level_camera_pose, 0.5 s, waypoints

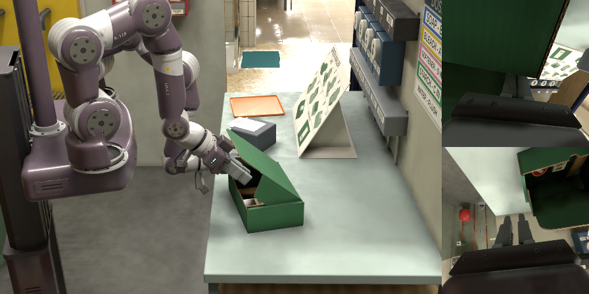R 36 713 1277, 71 69 8, -11 -1 99, 16. L 56 805 1539, 96 13 23, -24 5 97, 6. Base. Camera 909, -1 44 90, 100 3 0
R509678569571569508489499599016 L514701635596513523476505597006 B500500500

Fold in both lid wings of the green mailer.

R512664580557578525455504589016 L514701635596513524476505597000
